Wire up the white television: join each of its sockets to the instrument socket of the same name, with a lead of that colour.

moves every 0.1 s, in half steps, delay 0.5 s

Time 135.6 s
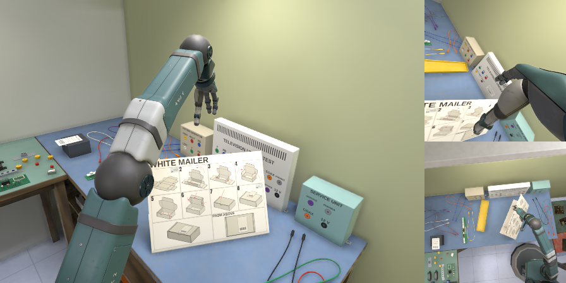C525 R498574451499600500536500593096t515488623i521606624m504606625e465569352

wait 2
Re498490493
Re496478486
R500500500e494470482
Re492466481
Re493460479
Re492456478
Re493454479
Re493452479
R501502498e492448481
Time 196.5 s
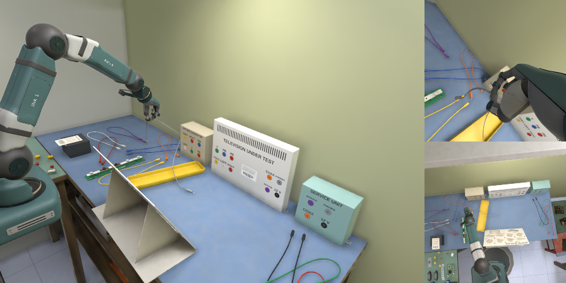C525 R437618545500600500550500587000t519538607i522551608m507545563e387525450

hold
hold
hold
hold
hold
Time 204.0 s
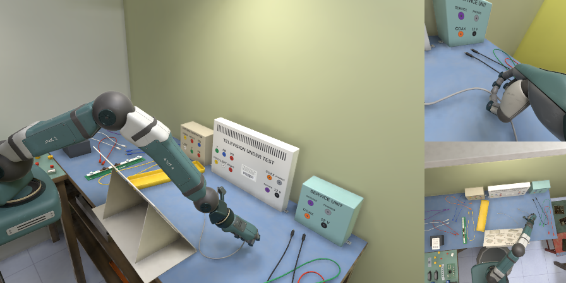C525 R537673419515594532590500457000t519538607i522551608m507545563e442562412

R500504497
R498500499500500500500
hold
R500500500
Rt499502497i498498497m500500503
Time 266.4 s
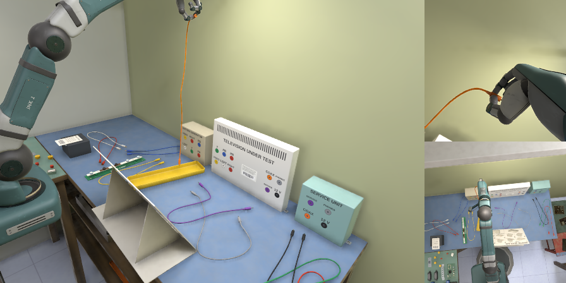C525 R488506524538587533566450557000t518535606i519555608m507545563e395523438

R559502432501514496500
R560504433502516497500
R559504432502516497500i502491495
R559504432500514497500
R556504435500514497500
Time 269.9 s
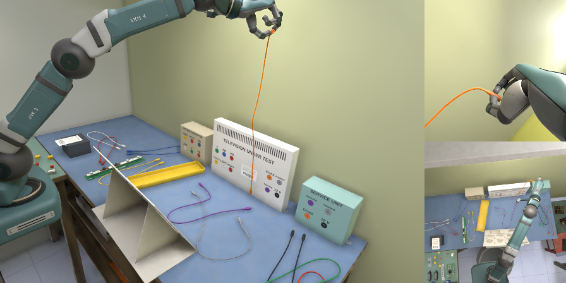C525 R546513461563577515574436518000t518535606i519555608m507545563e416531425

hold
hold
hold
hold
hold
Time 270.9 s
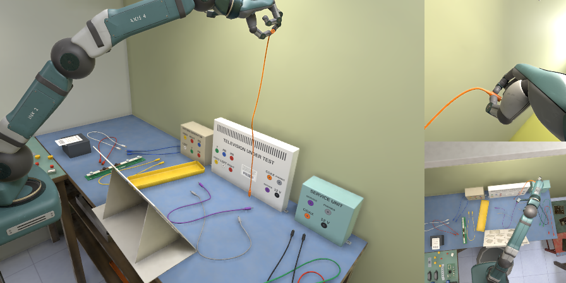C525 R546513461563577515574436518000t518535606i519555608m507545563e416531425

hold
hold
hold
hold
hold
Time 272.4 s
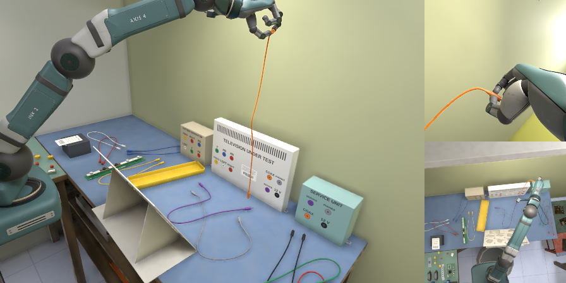C525 R546513461563577515574436518000t518535606i519555608m507545563e416531425

hold
R490506500499500507500
R477514500496500515500
R469516501495498519500i501495497
R469518501495498522500
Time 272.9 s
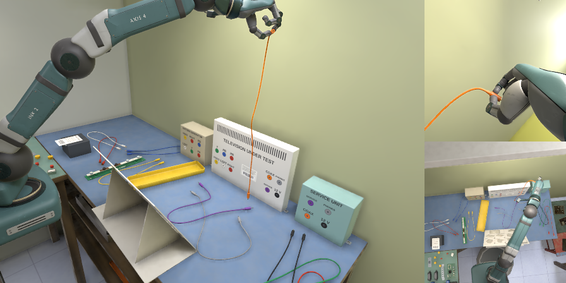C525 R546513461563577515574436518000t517535606i519555608m507545563e416531425

R469520501494498523500t501505498i501494497m500500499
R467522500493498525500
R464522500494498523500t502506497i502493496
R463522499494498523500t502507497
R455524495494500523500t502508497i502492495
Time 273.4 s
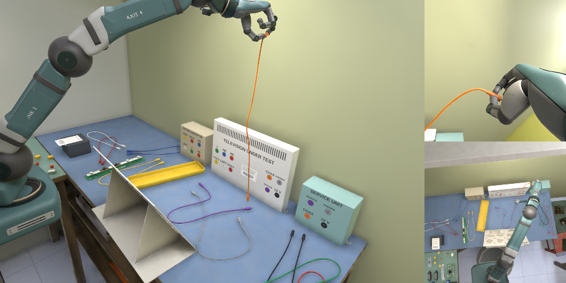C525 R539516461552584513582446521000t517535606i519555608m507545563e414530425

R449530490495500522500t502509496i501491494
R443530485495500519500
R440530483494500521500
R441530484494500521500
R442532483494500521500
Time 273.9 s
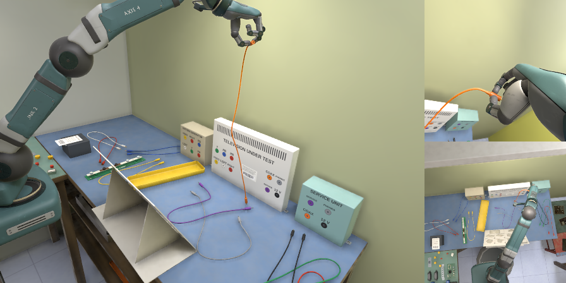C525 R529523460532594509591467524000t518535606i521555608m507545562e413529425

R440532483494500521500
R440532483495500519500
R442536483495500516500
R445542479496502515500
R446550478
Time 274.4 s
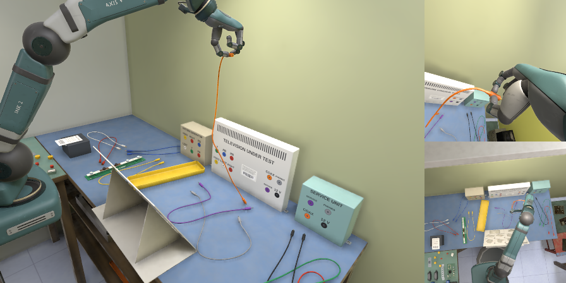C525 R512532456514599504596485525000t517535606i523554608m507545562e400521422

R449556475499502504500
R447558473499502502500
R448560472500504500500t503509495i498491494
R448560472
R450558473499504502500t503508496i499492495
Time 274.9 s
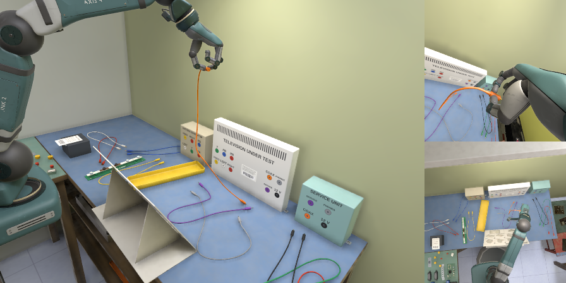C525 R496543450501600500597499525000t517535606i523554608m507545562e386516418

R456554475t503509496i502493496
R463546479499502502500
R477526487t502506497i501494497
Rt500504498i499496497
Rm500500501
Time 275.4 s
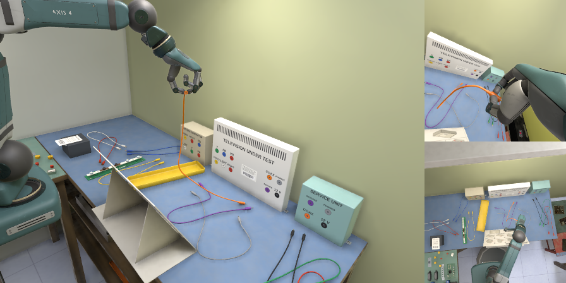C525 R481560443501600500598499522000t518535606i519554608m507545562e368514413

hold
Ri501496498
R500500500
hold
hold
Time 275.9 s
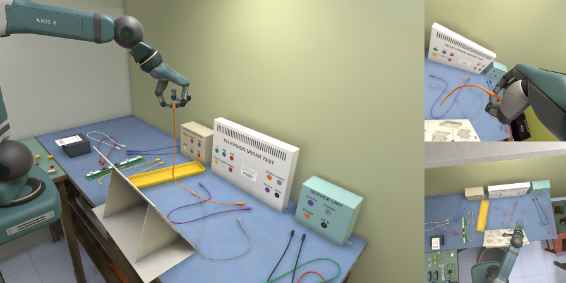C525 R476566440500600500598500521000t519535606i519555608m507545563e362514412

hold
hold
R497500526500494500500
R495500552500488500500
R494500569500484500500
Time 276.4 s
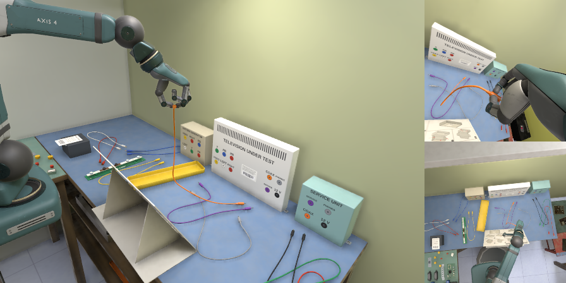C525 R476566440500600500598500521000t518535606i519555608m507545563e362514412

R494500579500482500500
R493498583500482500500i501495497
R490498584503482500500t501505498i501494497
R490500584501482498500t501506497i501493496
R490500584500482500500t501507497
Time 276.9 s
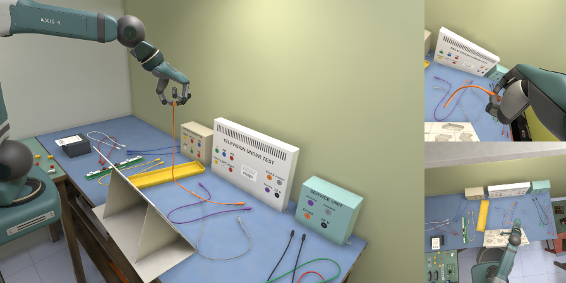C525 R476566449500600500596500529000t518535606i519555608m507545563e364514412

R491500585502482501500t501508496i501492495
R491500582502484501500i502491495m500500499
R492498575503486500500t502509496
R493498563501488498500t501507497i501493496
R493500538
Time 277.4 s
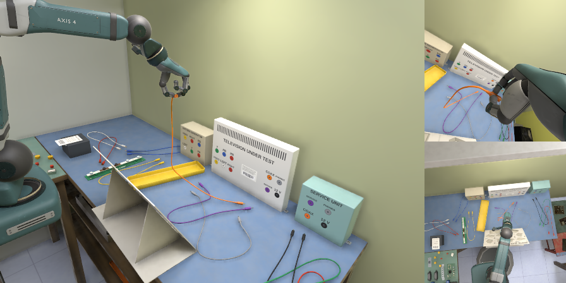C525 R474566470500600500589500545000t518535606i519555608m507545563e370514415

R496500515t501504498i500496497
R498498503500500500500
Rm500500501
Rt501504499
hold
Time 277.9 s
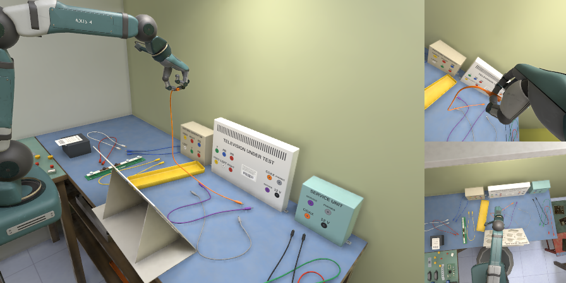C525 R472566487500600500583500555000t518535606i519554608m507545562e376515419

hold
hold
hold
hold
hold
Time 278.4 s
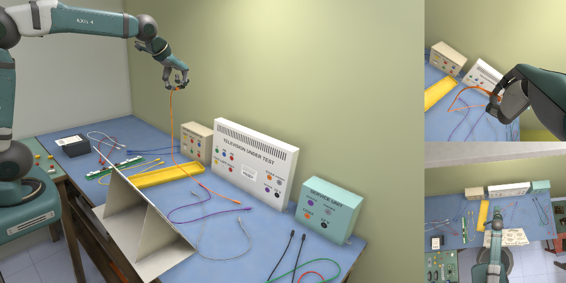C525 R472566488500600500583500555000t518535606i519555608m507545563e376515420

hold
hold
hold
R478500483
R456502462500502500500
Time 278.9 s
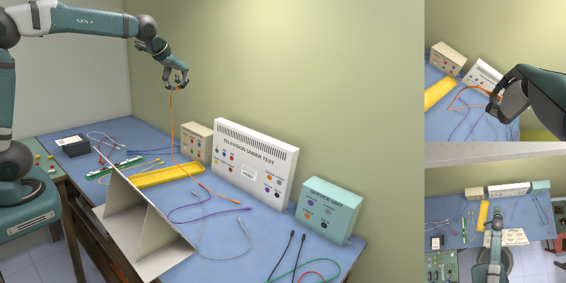C525 R472566488500600500583500555000t518535607i519555608m507545563e376515420

R441500449
R443502443500504500500t501504498
R464508439499508502500t501505497i501494497
R488516432497510500500t501506497
R511522427496512499500t501507497i502493496
R530526424496514499500
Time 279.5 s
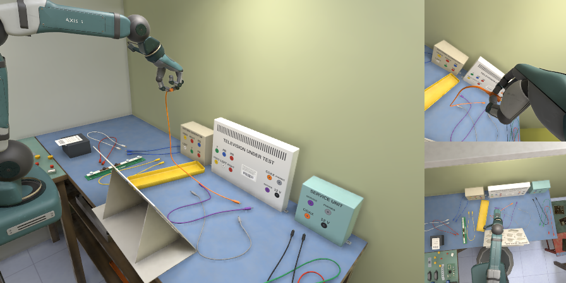C525 R464566481501600500584499555000t518535607i519555608m507545563e367514414

R536528422494514498500t501508496i502492495m500500499
R538528420494514498500t501509496i501491495
R536528419494516498500i500491494
R536528419494516498500
R534532422494514498500
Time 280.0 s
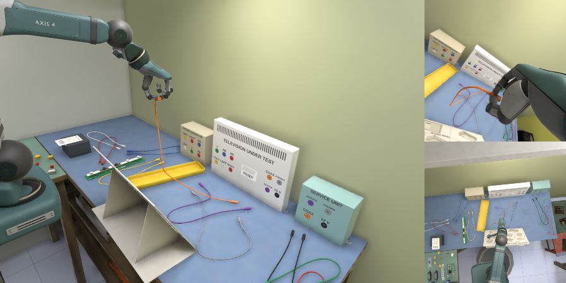C525 R462571463501600498589500546000t518535606i520555608m507545563e358514409

R530536432494510498500
R521550458492500497500
R509566482489488494500
R502578501487482494500t501508496i501493496
R498582516487478494500t501505498i501495498
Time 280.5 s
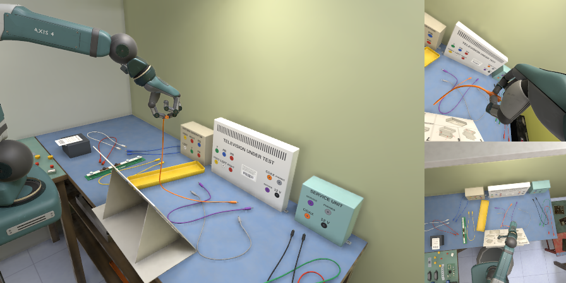C525 R471579442502600494594500533000t518535606i519554608m507545562e359514411

R503580528489476494500t501504498
R512574540489474494500m500500501
R523566549491474493500t501505498i501495497
R529560556491474493500t501506497i501494496
R531558560491476493500t501507497i501493496
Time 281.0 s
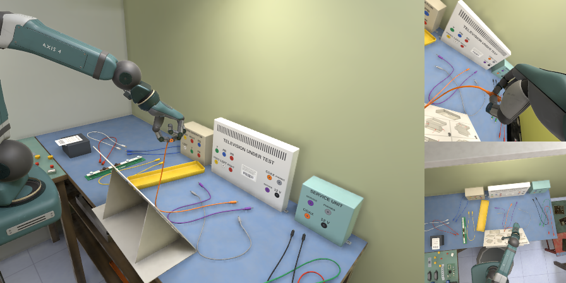C525 R474597438508599485590500543000t518535606i519555608m507545562e365514412

R533556562492476491500t501508496i502492495
R533556562492476491500t501509496
R533556562493478492500t501509495i502491494
R537554557493480492500m500500499
R538552553495482491500
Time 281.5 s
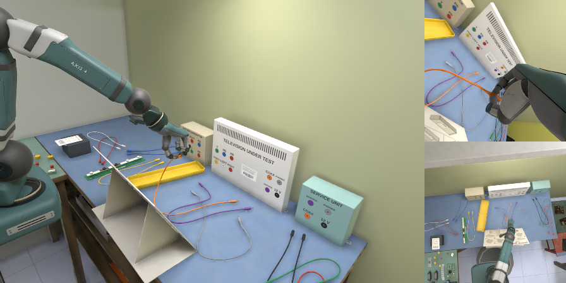C525 R481615451518596478577500563000t518535607i519554608m507545563e381515418

R540550547495484491500
R542546541495486491500
R543546539495486491500
R543546539495488491500
R543546539496488489500
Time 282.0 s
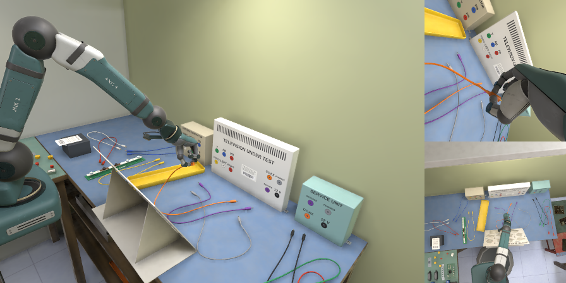C525 R491630465530592475563500577000t518535606i521554609m507545563e399522427

R543544539496488489500
R540540534495488491500
R532534528496490492500
R518520516t502508497i500492495
R505506507t501507497i499493495
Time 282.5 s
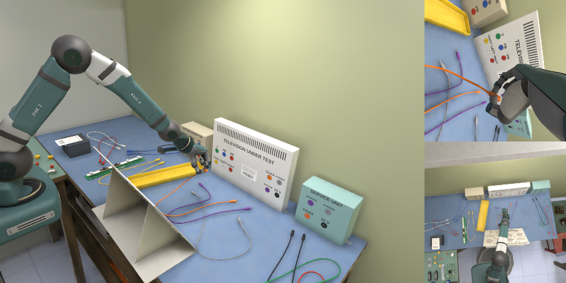C525 R503643476540588475553500585000t518535606i521554609m507545562e414532436

Rt501504498i498495497
Rm500500501
Ri501496497
hold
hold
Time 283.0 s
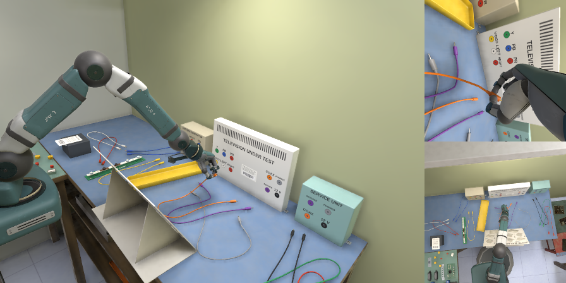C525 R511650482547585475547500588000t518535607i520554609m507545562e421540440

hold
hold
hold
hold
hold
R508516506498498499500
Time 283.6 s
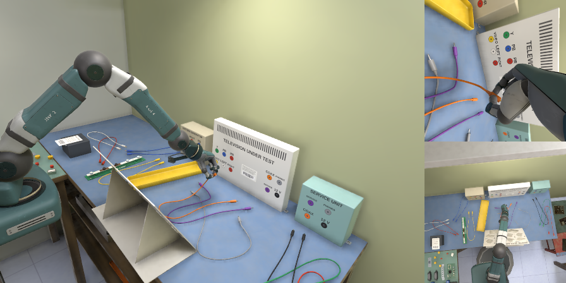C525 R511650482547585475547499588000t519535606i519555608m507545563e421540440

R517532514t501504499i501496498m500500501
R522544520498496499500t500503499m500500502
R525548523498496496500i500497498
R525550523498496496500m500499502
R524550521498496496500m500499502
R524550521498496496500
R524548521500496497500m500500502
R521542519500496497500
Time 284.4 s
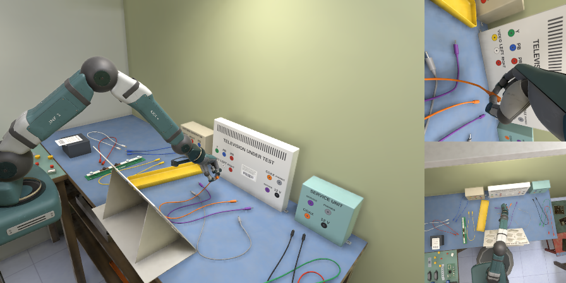C525 R514657485548584475546500589000t518535607i519555608m507545564e426548444

R516538515
R512534514500498497500
R509530512500498497500
R508526509500498497500
R507520508
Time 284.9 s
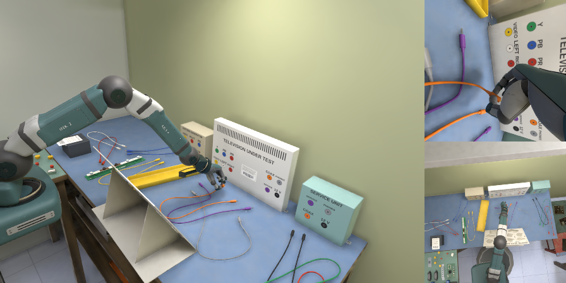C525 R522671491551582476542500591000t518535607i519555608m507544567e433561448

R503512505
hold
hold
Ri501496498
Rm500500499
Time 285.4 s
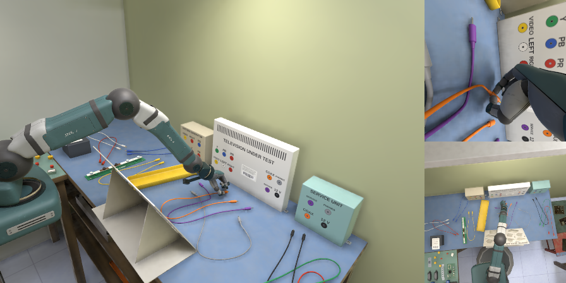C525 R525679494553581476541500591000t518535607i519555608m507544568e436569450

Rt501505498i501495498
Rm500500498
Rt500502499i500498499m500500499
Rt500499500i500501500m500500501
Rt501497501i500503500
